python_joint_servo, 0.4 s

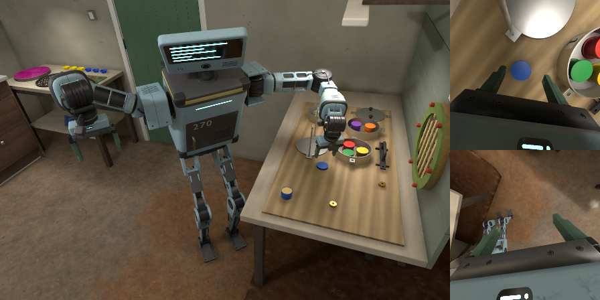R joints 23 122 17 95 124 -102 13, 379 -485 428, 0 0 -100, 0 -100 0, 110. L joints 109 77 -99 106 -92 92 13, 383 462 88, -25 8 -97, 29 96 1, 76. Torso joints 437. Base. Camera 1280 -378 973, -76 28 -58, 39 92 -7
right.servo_j([0.403, 2.133, 0.301, 1.651, 2.169, -1.776, 0.232])
right.gripper.move(0.110)
left.servo_j([1.900, 1.335, -1.732, 1.848, -1.599, 1.606, 0.228])
left.gripper.move(0.076)
torso.move(0.437)
base.move(0.000, 0.000, 0.000)

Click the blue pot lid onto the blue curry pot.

left.servo_j([1.897, 1.331, -1.727, 1.857, -1.589, 1.605, 0.276])
